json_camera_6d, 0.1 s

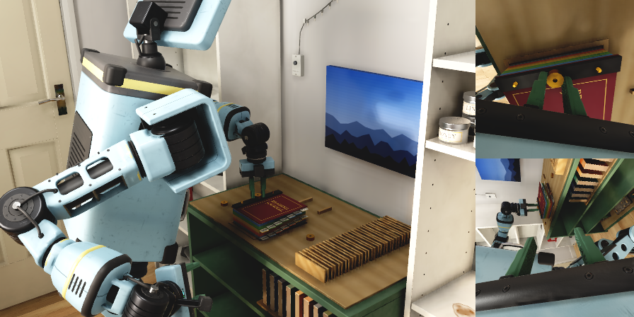R -90 269 1140, 37 -2 93, 19 98 -6, 60. L 68 119 1769, 5 94 32, 98 -10 14, 24. Base. Camera 817, -4 -94 -34
{"right": {"position": [-0.090, 0.269, 1.140], "rotation": [0.910, -0.193, -0.367, 0.185, 0.981, -0.057], "gripper": 0.060}, "left": {"position": [0.068, 0.119, 1.769], "rotation": [-0.166, -0.313, 0.935, 0.985, -0.098, 0.142], "gripper": 0.024}, "base": [0.000, 0.000, 0.000]}

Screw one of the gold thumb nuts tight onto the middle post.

{"right": {"position": [-0.090, 0.269, 1.140], "rotation": [0.910, -0.192, -0.366, 0.184, 0.981, -0.057], "gripper": 0.060}, "left": {"position": [0.069, 0.119, 1.770], "rotation": [0.300, -0.326, 0.897, 0.953, 0.054, -0.299], "gripper": 0.000}, "base": [0.000, 0.000, 0.000]}
